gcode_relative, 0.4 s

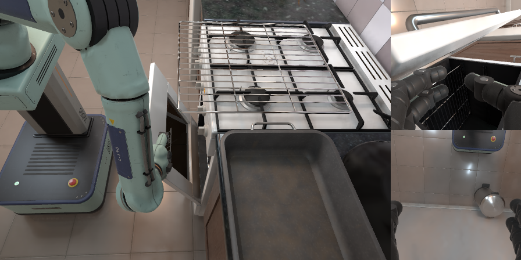R 500 -190 1158, 0 0 -100, 0 100 0, 152, tips 0 -92 177, 15 90 178, -15 90 178. L 229 619 703, -76 13 -64, -63 11 77, 24, tips 0 24 176, 15 -22 178, -15 -22 178. Camera 613 672 1379, -56 7 -82, 4 100 5

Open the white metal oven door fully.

T2 G91 G1 X-1.0 Y-10.3 Z-4.4 A0.0 B0.0 C0.0 S24.1
